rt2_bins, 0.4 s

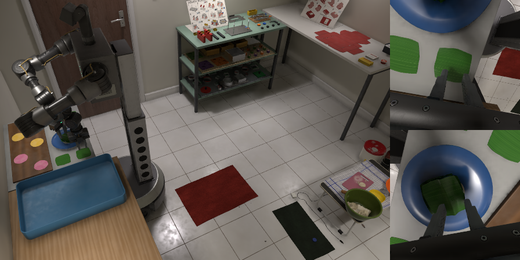R 335 30 55, -1 0 -100, 74 67 -1, 36. L 245 190 54, 0 -1 -100, -100 -3 0, 28. Base. Camera 184 1646 1376, -31 -67 -67, -91 42 1

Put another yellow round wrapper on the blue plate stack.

0 192 113 139 127 128 69 146 128 128 128 128 128 128 189 128 128 128
